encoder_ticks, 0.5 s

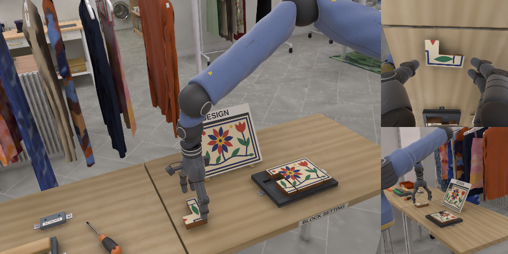R joints 110 2 -118 96 -61 17 -153, 712 160 65, 0 0 -100, 92 -39 0, 118, tips 0 -71 177, 15 70 178, -15 69 178. Torso joints 670. Base. Camera 103 671 764, 67 -57 -48, -67 -73 -8
3299,2067,703,3139,1358,2237,304,118,0,-71,177,15,70,178,-15,69,178,670,0,0,2048

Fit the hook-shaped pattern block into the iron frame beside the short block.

3273,2062,690,3131,1369,2214,306,118,0,-71,177,15,69,178,-15,69,178,670,0,0,2048
